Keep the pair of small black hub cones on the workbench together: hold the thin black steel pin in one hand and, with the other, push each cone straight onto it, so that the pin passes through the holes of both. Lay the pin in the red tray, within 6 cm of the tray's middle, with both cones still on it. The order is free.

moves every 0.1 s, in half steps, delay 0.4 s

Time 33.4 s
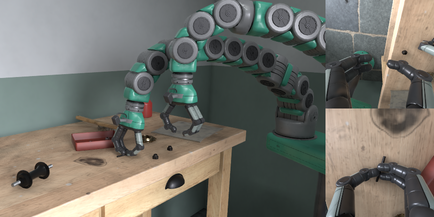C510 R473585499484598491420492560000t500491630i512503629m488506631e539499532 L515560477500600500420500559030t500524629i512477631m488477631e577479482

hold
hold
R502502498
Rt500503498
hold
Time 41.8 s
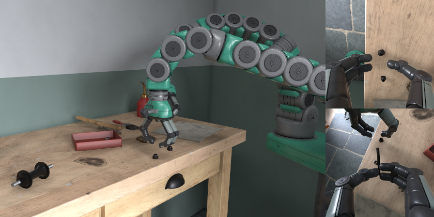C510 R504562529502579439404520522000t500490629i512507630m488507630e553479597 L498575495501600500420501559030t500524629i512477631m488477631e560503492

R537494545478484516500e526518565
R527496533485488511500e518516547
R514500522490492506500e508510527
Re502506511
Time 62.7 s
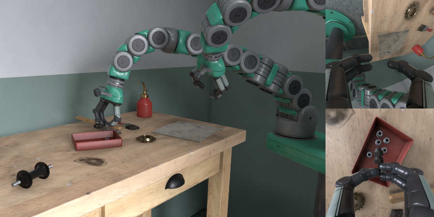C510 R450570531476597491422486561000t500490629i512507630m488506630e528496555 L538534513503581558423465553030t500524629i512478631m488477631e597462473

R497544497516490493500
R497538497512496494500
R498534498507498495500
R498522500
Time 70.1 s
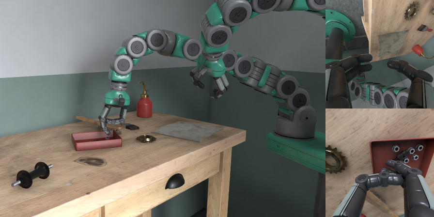C510 R458575534489599495408488462000t500528606i512521647m488521647e525500558 L538534513503581558423465553030t500524629i512478631m488477631e597462473

R495502497
R495500495
R495500495
R495500495
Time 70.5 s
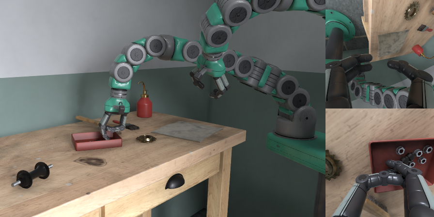C510 R458581534489599495408488462000t500528606i512521647m488521647e524502558 L538534513503581558423465553030t500524629i512478631m488477631e597462473

R495500493m500501500
R495498493i500501500m500502500
R498492498m500503501
R503484505
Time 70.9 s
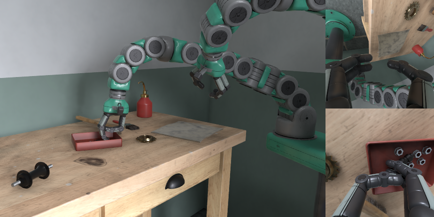C510 R457581533489599495408488462000t500528605i512521647m488520646e523504557 L538534513503581558423465553030t500524629i512478631m488477631e597462473

R508468508m500500501
R511456507500500502500m500499500
R516464504497498505500
R523486507495500511500m500499499
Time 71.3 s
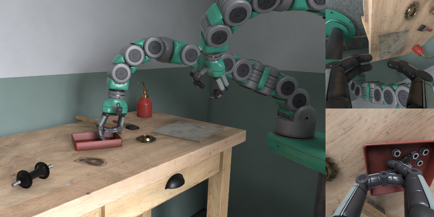C510 R456581532489599495408488462000t500528606i512521647m488522647e523505557 L538534513503581558423465553030t500524629i512478631m488477631e597462473

R526498510495500513500
R530498511494500515500
R533498510494500517500
R540502513494500519500e567456503
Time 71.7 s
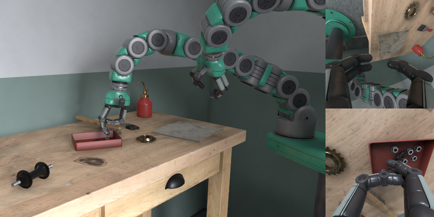C510 R458574533487599494409486461000t500528605i512522647m488522647e526497558 L538534513503581558423465553030t500524629i512478631m488477631e597462473

R540502515491500521500e568464499
R532506522494502517500
R526504510495502511500 L500500500
R514500503499500506500
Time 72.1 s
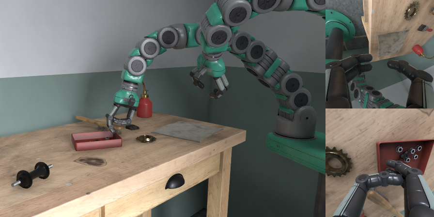C510 R464574535476597490411474462000t500528605i512522646m488522646e537485560 L538534513503581558423465553030t500524629i512478631m488477631e597462473

R504500501 L500500500
hold
L500500500
hold
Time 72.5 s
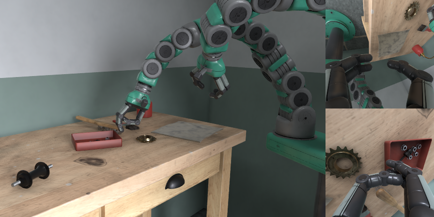C510 R470574538465592485415462464000t500528605i512522646m488522646e549479560 L538534513503581558423465553030t500524629i512478631m488477631e597462473

hold
R500510502
R502522502
R500532502500500502500
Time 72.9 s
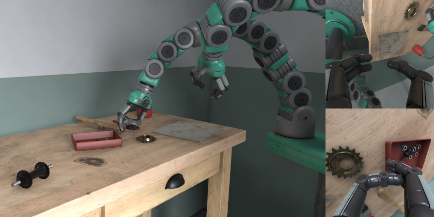C510 R471574538464592485415461464000t500528605i512522646m488522646e550478560 L538534513503581558423465553030t500524629i512478631m488477631e597462473

R498532502497500503500
R494524499
R486510497
R483502494500500502500
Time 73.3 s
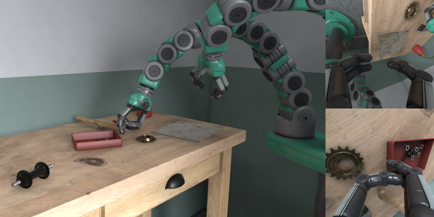C510 R471577539464592485415461464000t500528605i512522646m488522646e549479560 L538534513503581558423465553030t500524629i512478631m488477631e597462473

R479500493
R476500490500500502500i500499500
R470500489499500504500
R462500485i500499501
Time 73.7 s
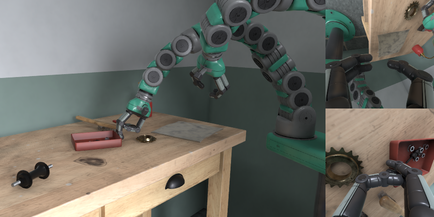C510 R469581538463591484416459465000t500528605i512522646m488521646e547482560 L538534513503581558423465553030t500524629i512478631m488477631e597462473

R455500482499500504500m500500501
R449502480499500504500i500501500
R447504480497500505500
R446500477i500501499
